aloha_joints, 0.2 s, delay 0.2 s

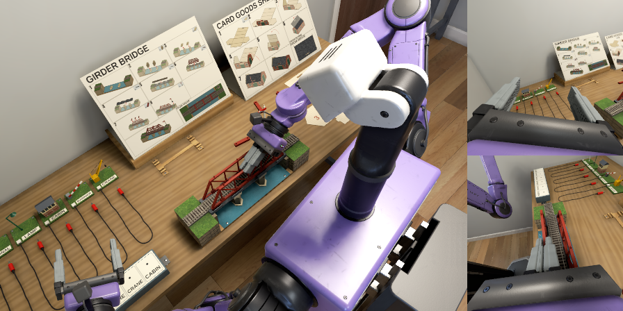R joints 150 46 23 140 19 -16 85, 365 -47 154, 11 80 -58, 99 -14 0, 5. L joints 21 0 -125 138 22 129 -101, 428 382 282, 90 -43 -9, -43 -83 -36, 94. Torso joints 738. Base. Camera -26 335 964, 45 -39 -81, -74 -66 -9
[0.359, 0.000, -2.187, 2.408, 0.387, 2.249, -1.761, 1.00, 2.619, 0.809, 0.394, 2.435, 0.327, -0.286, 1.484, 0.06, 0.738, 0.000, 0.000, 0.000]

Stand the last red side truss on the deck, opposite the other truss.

[0.359, 0.000, -2.187, 2.407, 0.387, 2.248, -1.761, 1.00, 2.575, 0.819, 0.399, 2.433, 0.312, -0.264, 1.453, 0.00, 0.738, 0.000, 0.000, 0.000]
